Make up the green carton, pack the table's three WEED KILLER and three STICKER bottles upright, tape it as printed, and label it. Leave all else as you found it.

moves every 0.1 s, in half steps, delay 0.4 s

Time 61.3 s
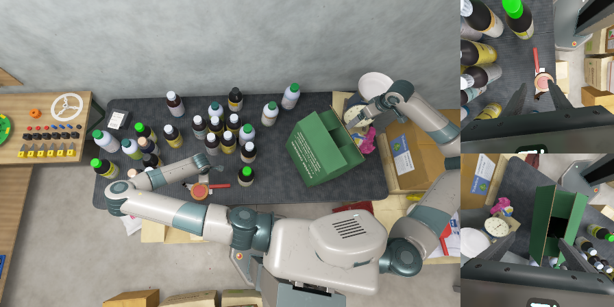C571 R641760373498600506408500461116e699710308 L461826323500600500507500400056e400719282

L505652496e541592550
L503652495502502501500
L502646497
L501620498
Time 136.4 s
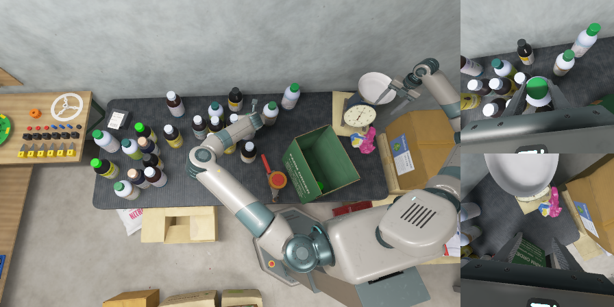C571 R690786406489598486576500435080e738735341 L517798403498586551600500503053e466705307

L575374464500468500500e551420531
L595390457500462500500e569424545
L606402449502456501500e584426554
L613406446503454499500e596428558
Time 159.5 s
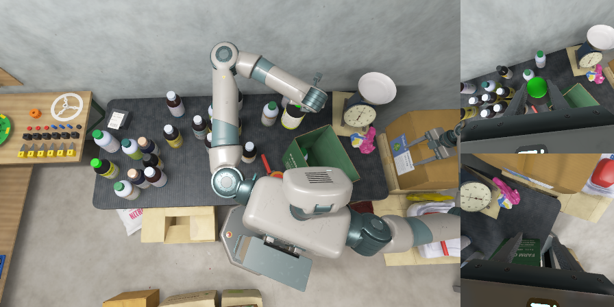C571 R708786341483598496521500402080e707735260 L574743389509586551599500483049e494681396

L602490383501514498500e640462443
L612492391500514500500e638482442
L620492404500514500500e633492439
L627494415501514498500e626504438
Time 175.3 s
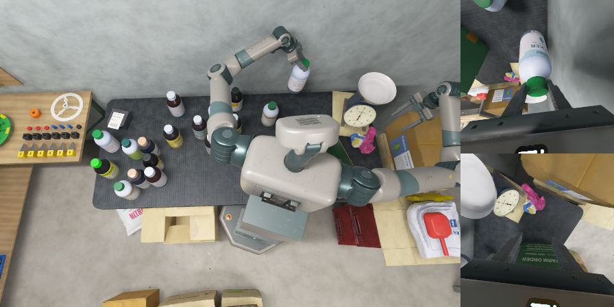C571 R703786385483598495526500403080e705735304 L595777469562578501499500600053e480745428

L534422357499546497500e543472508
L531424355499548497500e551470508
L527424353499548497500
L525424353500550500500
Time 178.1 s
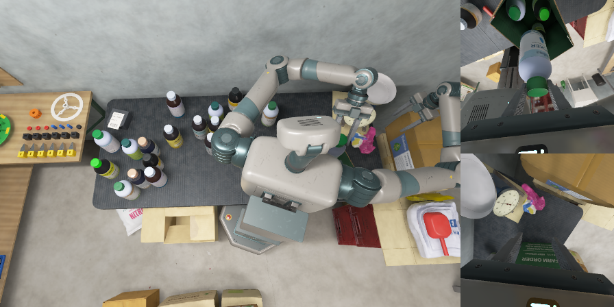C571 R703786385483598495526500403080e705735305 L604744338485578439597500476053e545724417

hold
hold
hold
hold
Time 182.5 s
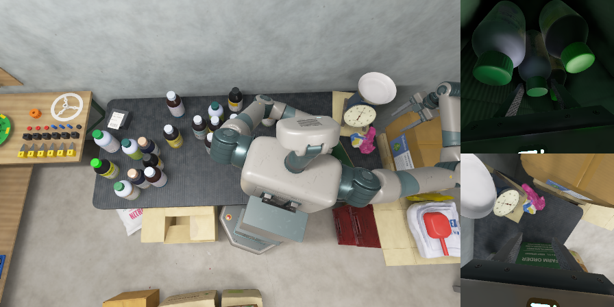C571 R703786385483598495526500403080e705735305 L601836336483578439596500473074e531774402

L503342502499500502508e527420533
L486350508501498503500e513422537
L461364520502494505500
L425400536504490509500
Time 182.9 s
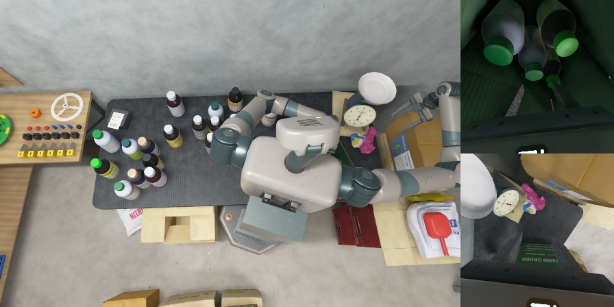C571 R703786385483598495526500403080e705735305 L602817336483578440596500473074e534764408

L393438552507486513500
L370470565509484517500
L359486572509484517500
L357494576512484516500
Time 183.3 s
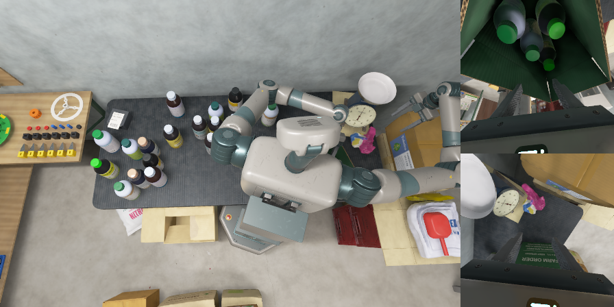C571 R703786385483598495526500403080e705735305 L600794338483578440597501475082e533753414

L358500578512484516500
L360506582513486514500
L364508584513488514500
L365512590514490512500
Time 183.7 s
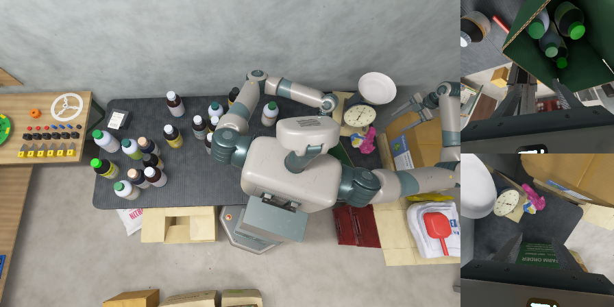C571 R703786385483598495526500403080e705735305 L581789348483580442598509484082e515749423

L366514592514490512500
L369514594514490512500
L370514597515490511500
L372514598515492511500
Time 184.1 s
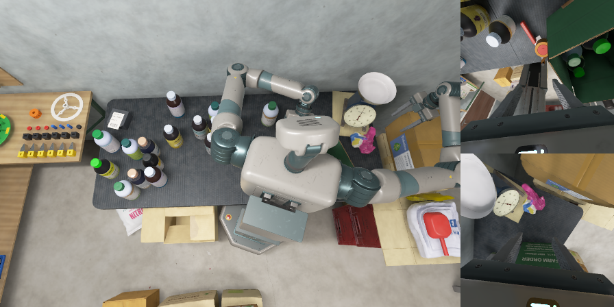C571 R703786385483598495526500403080e705735305 L561790361482582446598517492082e492745428

L373514601516492509500
L374514599517492510500
L372514598517492510500
L369516594517492510500e381448468
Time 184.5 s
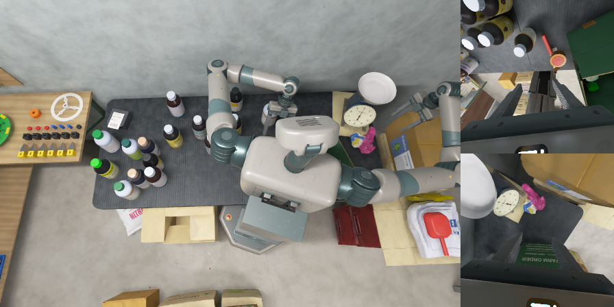C571 R703786385483598495526500403080e705735305 L541792375480585451597523499082e470740428

L366514592517492510500e384444462
L363514586518494508500
L358514578518494508500
L355514570519494506500
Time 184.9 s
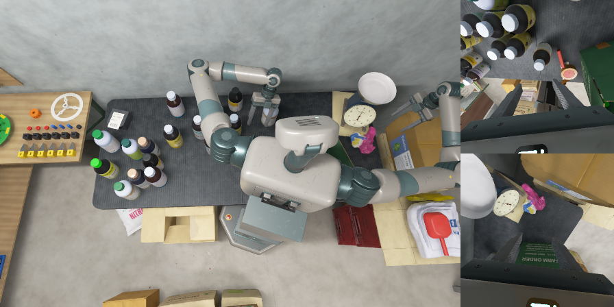C571 R703786385483598495526500403080e705735305 L522794391478588458596527506082e450735423

L352516564519494506500
L348516555521494507500
L346516549520494509500
L344514541521494507500
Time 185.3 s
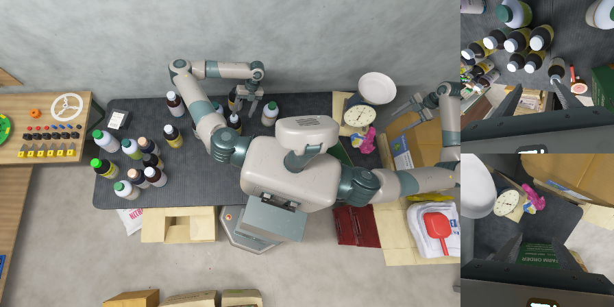C571 R703786385483598495526500403080e705735305 L501797404476590465595530512082e431728415

L344514534521494507500
L342514524521494507500
L340514516519494506500
L340514507520494505500
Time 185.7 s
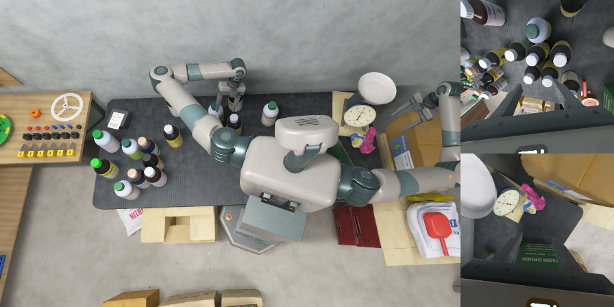C571 R703786385483598495526500403080e705735305 L479800413474593473593532519082e414725403

R499498497 L340514500522494506500
L341514489522494506500
L343514481522496506500
L344514472522496506500
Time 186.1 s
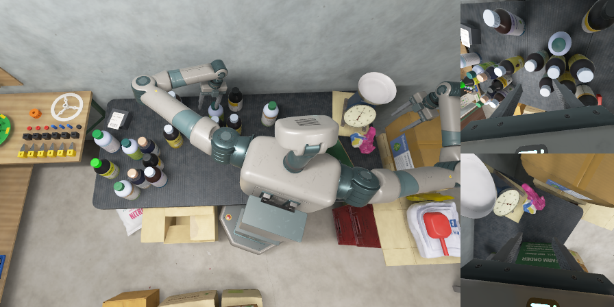C571 R703786385483598495526500403080e705735305 L455802417472594482591532525082e399721386

L346514469523496504500
L346514464523496504500e459452365
L347514462523496504500e469456368
L348514461523496504500
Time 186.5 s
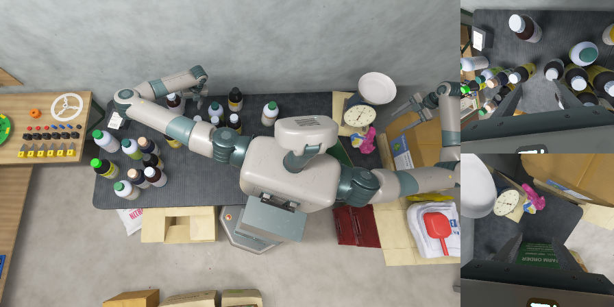C571 R702786385483598495526500403080e705735305 L430805416470595492590531532082e388714365

L349514463523496504500
L346512471524496502500
L343512481524496502500
L342512492524496502500e498478426
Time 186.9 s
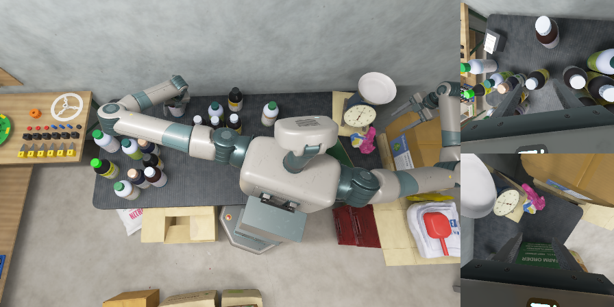C571 R702786385483598495526500403080e705735305 L407807411469595502588528537082e383706345

L342512499524496502500e499492440
L342512503524496502500
L341512501524496502500
L343512497524496502500
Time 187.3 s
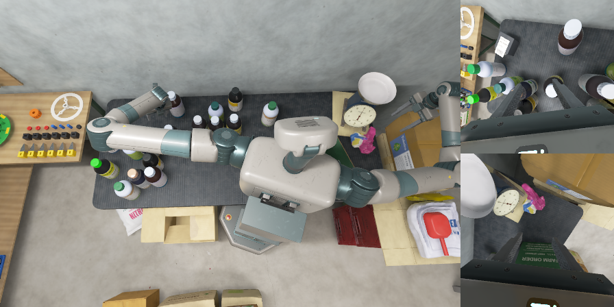C571 R702786385483598495526500403080e705735305 L383810407468594513587524542082e381700330

L343510490525498500500e500506475
L345510482525498500500
L346510476525498500500
L350510469525498500500e499522490
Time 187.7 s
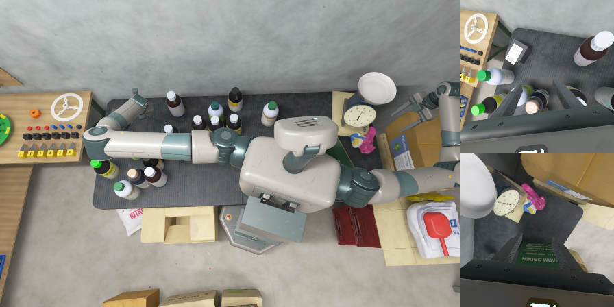C571 R702786385483598495526500403080e705735305 L359812408467591523586519547082e381700323

L355508465524498502500e497540485
L367506463524498502500e497568464
Re499502502 L382504461521498503500e500588452
L394504459520498502500e505604446
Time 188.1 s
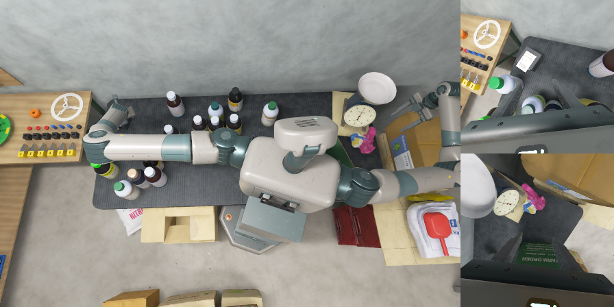C571 R702786385483598495526500403080e705735305 L336815405468588534586512550082e381701321

L402506459518498501500e511616451
L403508457516498500500
L406510459516500500500
L432510466512500500500
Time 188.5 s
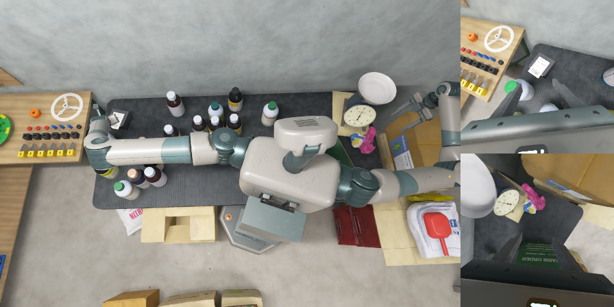C571 R702786385483598495526500403080e705735305 L315816400467583544585506552082e381713314

hold
L485504489
hold
hold
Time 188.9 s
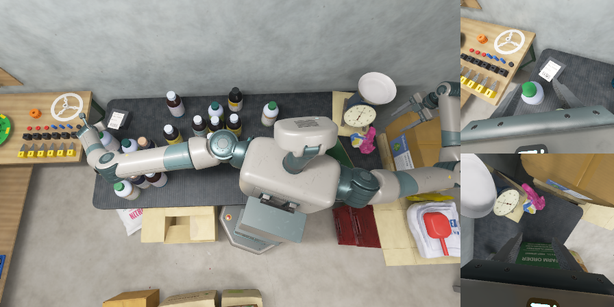C571 R702786385483598495526500403080e705735305 L300817394467579551585501553082e384732311

L499496497
L498500499
L489526503502500501500
L479558509e504552562
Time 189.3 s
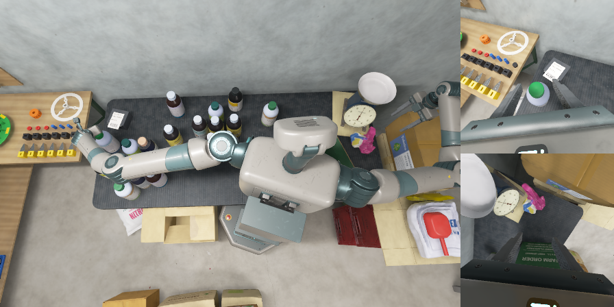C571 R702786385483598495526500403080e705735305 L297818393467578553585500553082e384734311

L477574512
L481574510
L490566506e521570560
L497562498e523570554
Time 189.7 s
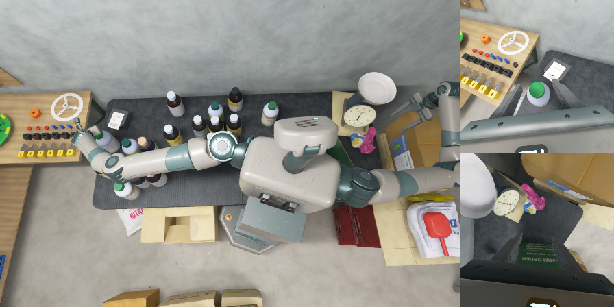C571 R702786385483598495526500403080e705735305 L296820393467578553585500553082e385738314

L502548497
L502530497
hold
L501502498500500500460
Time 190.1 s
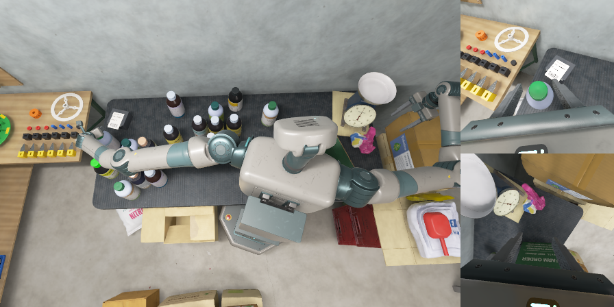C571 R702786386483598495526500403080e705736305 L293831395467577554585500553082e387749325

L501498498500500500460
L501498498500500500460
L500498496500500500490
L499498497500500500490
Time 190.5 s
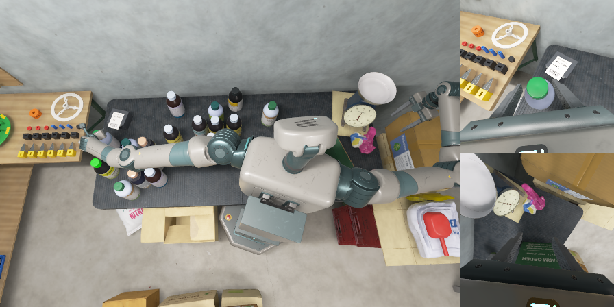C571 R702786385483598495526500403080e705736305 L293837394467577554585500553082e389753328

L499498497500500500490
hold
hold
hold
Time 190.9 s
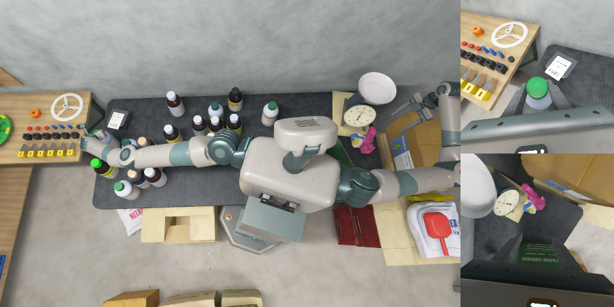C571 R702786385483598495526500403080e705736305 L294837395467577554585500553052e389753328

hold
L502492497
L502488497
L502480497e497494480
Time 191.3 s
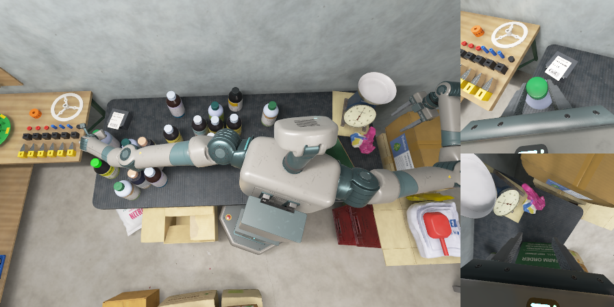C571 R702786385483598495526500403080e705736305 L293837395467578554585500553052e389753329

L501472498e497492480
L501458498e496488475
L502444501e493482467
L503422495e488468452
